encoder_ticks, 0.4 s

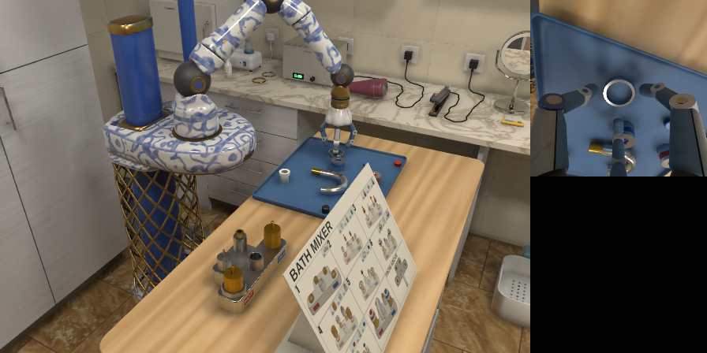R joints -58 45 -24 103 28 39 27, 421 292 40, -1 0 -100, 99 -17 -1, 67, tips 0 -41 147, 36 21 147, -36 20 146. Torso joints 590. Base. Camera 959 -1096 810, -44 74 -52, 86 50 -2
1394,2557,1770,3222,2367,2491,2350,67,0,-41,147,36,21,147,-36,20,146,590,0,0,2048

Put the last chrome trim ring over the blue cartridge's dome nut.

1396,2564,1774,3220,2370,2484,2349,67,0,-41,147,36,21,146,-36,20,146,590,0,0,2048
